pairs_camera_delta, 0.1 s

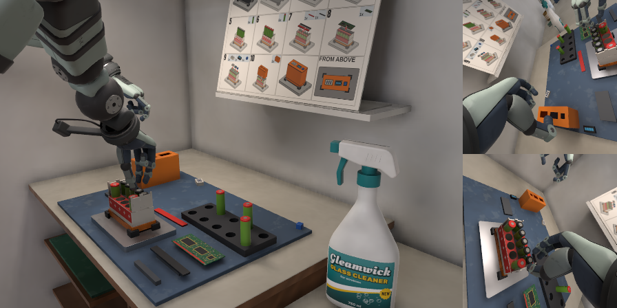R -178 51 747, 3 95 31, 30 -30 91, 19, tips 12 23 104, 20 54 105, 4 54 104, -9 37 46. L -251 -81 983, 3 96 28, -98 -2 17, 31, tips 12 -9 91, 13 -70 92, 5 -37 62, -8 -34 55. Base. Camera 378, -2 -96 -28

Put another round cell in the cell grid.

R: position x=+33 y=-5 z=+13 rotation rx=-0.2 ry=+0.0 rz=-0.1 grip=+6 thumb thumb_x=+1 thumb_y=-3 thumb_z=+1 index index_x=+0 index_y=+3 index_z=+1 middle middle_x=+0 middle_y=+3 middle_z=+1 ring ring_x=+1 ring_y=-2 ring_z=+5 | L: position x=-1 y=+0 z=+0 grip=+1 thumb thumb_x=+0 thumb_y=+0 thumb_z=+0 index index_x=+0 index_y=+0 index_z=+0 middle middle_x=+0 middle_y=+0 middle_z=+0 ring ring_x=+0 ring_y=+0 ring_z=+0 | base forward=+0 left=+0 turn_left=+0.0
